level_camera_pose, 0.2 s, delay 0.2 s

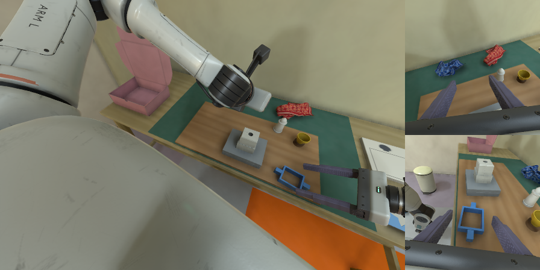R 344 450 166, -66 57 49, 60 0 80, 97. L 178 295 395, 50 58 64, 79 0 -61, 80. Base. Camera 511, 0 79 62, 100 0 0
R586612291434557549560500580097 L545574349550558564579500439080 B500500500

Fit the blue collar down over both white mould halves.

R586614291434557549560500580097 L545570353553556563577500436080
